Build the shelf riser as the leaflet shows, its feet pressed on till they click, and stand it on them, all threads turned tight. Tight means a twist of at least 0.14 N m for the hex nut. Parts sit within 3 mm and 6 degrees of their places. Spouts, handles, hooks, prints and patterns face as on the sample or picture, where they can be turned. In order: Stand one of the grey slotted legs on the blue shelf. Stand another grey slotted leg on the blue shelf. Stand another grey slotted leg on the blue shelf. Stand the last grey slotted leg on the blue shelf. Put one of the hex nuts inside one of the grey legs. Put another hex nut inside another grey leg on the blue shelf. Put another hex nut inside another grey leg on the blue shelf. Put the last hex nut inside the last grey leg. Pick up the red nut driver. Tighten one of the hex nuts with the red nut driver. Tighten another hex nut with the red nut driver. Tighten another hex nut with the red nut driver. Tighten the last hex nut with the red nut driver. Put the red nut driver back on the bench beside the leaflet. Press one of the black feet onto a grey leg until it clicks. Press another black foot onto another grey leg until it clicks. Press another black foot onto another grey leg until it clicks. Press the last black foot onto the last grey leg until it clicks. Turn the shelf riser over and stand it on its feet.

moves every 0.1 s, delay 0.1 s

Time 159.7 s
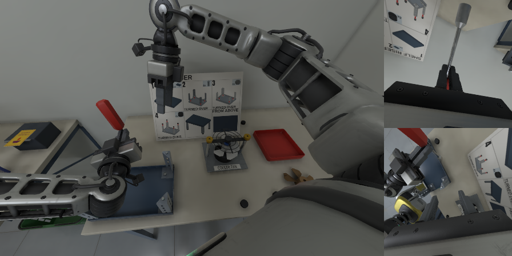C546 R477559329487597479512523597050e552525330 L441579322473511596405511472007e393541257 E474546

R489495502504483503500 L497502493505500510500e498515494
R488495502504482503500 L498501495504500506500e499510496
R488496502504482502500 Le499505497
R488496502503483502500
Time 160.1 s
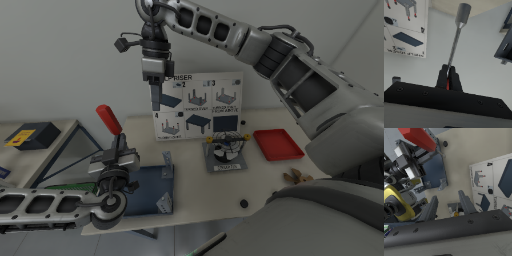C546 R472556330488598481484517597050e546523330 L440580319473500596404500473007e393545255 E474546

R488496501503483503500 L500500500500500500500
R488496501504483503500
R488496502504483502500
R487497502503482502500
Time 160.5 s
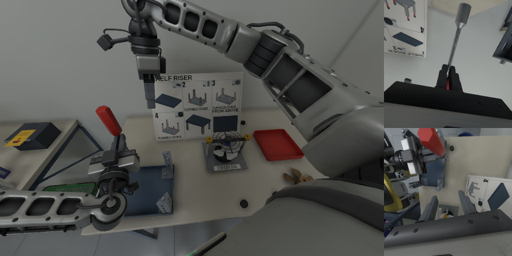C546 R466554331490598484455510589050e540522330 L440580319473500596404500473007e393546255 E474546

R487498501503482502500
R488497501503483502500
R488497501503483502500
R487498500503482502500
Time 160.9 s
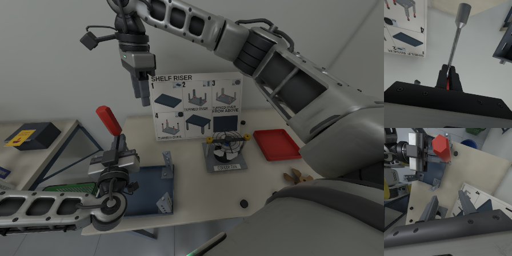C546 R461553331491598485435505576050e533521329 L440580319473500596404500473007e393546255 E474546

R487499500503482501500
R488499501503482501500
R488498501503482502500
R487498500503483502500
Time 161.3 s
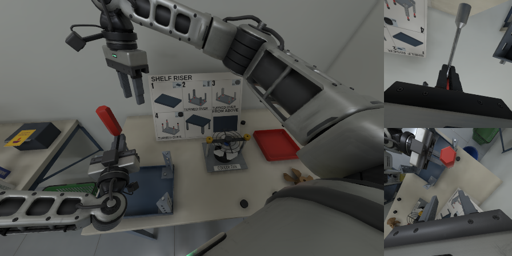C546 R455553331493599488415500552050e527520327 L440580319473500596404500473007e393546255 E474546

R487499500503483501500
R487500500503482501500
R487500500503482501500
R487501499503482501500
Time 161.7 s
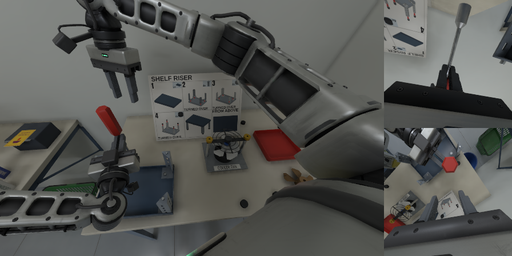C546 R449552331494599490404497527050e520519324 L440580319473500596404500473007e393546255 E474546

R488501499503482501500
R488501499502482501500
R487502499502483501500
R487502498502483500500
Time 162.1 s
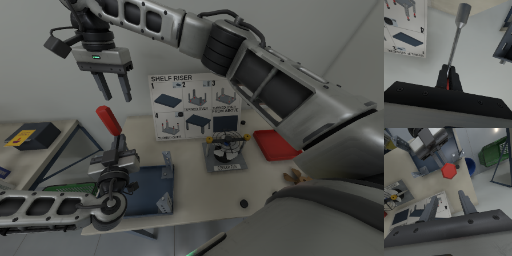C546 R444553331495600492400495503050e514518321 L440580319473500596404500473007e393546255 E474546

R488502498503482500500
R488503498503482501500
R489504497502482501500
R489505497502482500500
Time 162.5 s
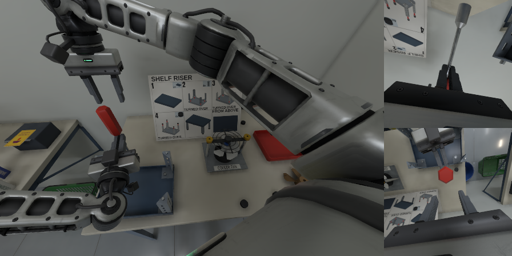C546 R438554330497600495404495472050e508517318 L440580319473500596404500473007e393546255 E474546

R489506496502482500500
R490507495502482500500
R492508495502482500500
R493508495502482500500
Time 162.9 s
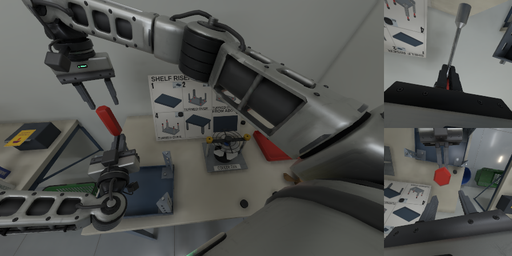C546 R434557328498600497414497449050e504518315 L440580319473500596404500473007e393546255 E474546

R494509494502482499500
R496510494501483499500
R498510493501484500500
R499509494501484500500
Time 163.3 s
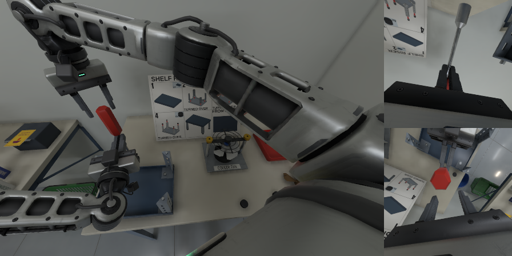C546 R432562325499600499433499426050e502520314 L440580319473500596404500473007e393546255 E474546

R500506496501488499500
R500504496501493500500
R500502498501497500500
R500500500500499500500
